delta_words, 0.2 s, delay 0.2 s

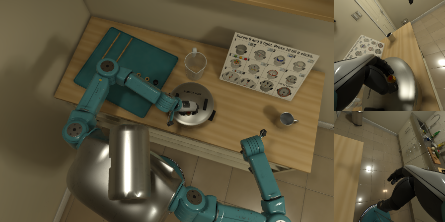R 303 1157 133, -16 95 25, 53 30 -80, 66, tips 15 7 124, 21 88 125, 4 88 125. L 47 1210 371, -1 100 0, -97 -1 -24, 30, tips 15 -24 125, 23 -69 126, 7 -69 125. Base. Camera 1395, -5 95 30, 100 5 0

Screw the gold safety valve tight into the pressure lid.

R right 0 close 1t499499500i500500500m500500500 L right 3 away 2 ccw 47 tipright 1 open 1t500500500i500500500m500500500 B500500500
